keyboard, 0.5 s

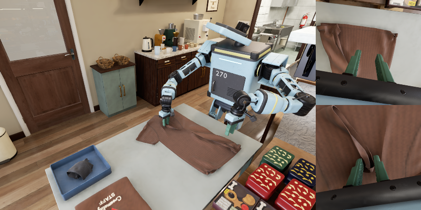R 64 813 1077, -1 100 -2, -75 -2 -66, 24. L 402 629 754, -11 99 -7, -83 -13 -54, 33. Base. Camera 1649, 0 51 86, 100 0 0

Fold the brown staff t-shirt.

R> a12 r42 s10 k2 j3 z3 L> a22 r1 s16 k1 q2 j2
